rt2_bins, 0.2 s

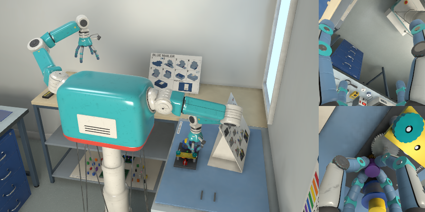R 242 -403 55, -1 1 -100, 10 100 1, 16, tips 0 -14 122, 15 0 122, 0 16 122, -15 0 122. L 415 309 486, 0 0 -100, 0 -100 0, 126, tips 0 73 123, 73 0 123, 0 -73 123, -73 0 123. Base. Camera -1226 -599 1175, 84 23 -49, 26 -96 0

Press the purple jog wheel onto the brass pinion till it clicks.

0 128 129 123 128 128 128 252 128 128 128 128 128 128 128 128 128 128 128 128 128 128 128 128 128 128 0 128 128 128 128 128 128 128 128 128 128 128 128 128 128 128
